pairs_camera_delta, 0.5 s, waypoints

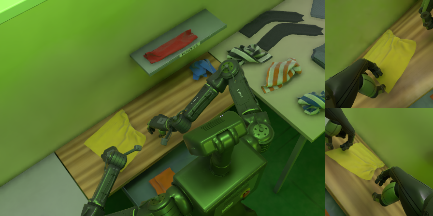R -27 117 1800, -6 48 87, -83 -51 23, 26, tips 15 26 124, 24 67 125, 7 68 125, -10 41 66, -21 39 59. L -203 246 1763, 9 59 81, 51 67 -54, 26, tips 15 -27 124, 23 -67 125, 7 -67 125, -10 -40 66, -21 -39 59. Base. Camera 2433, -5 -55 -83

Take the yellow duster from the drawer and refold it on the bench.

R: position x=+41 y=+17 z=-24 rotation rx=+6.8 ry=-10.3 rz=+3.8 thumb thumb_x=+0 thumb_y=+0 thumb_z=+0 ring ring_x=+0 ring_y=+0 ring_z=+0 little little_x=+0 little_y=+0 little_z=+0 | L: position x=-10 y=+2 z=+30 rotation rx=+0.0 ry=-0.2 rz=-0.3 grip=+1 thumb thumb_x=+0 thumb_y=+0 thumb_z=+0 ring ring_x=+0 ring_y=+0 ring_z=+0 little little_x=+0 little_y=+0 little_z=-1 | base forward=+0 left=+0 turn_left=+0.0
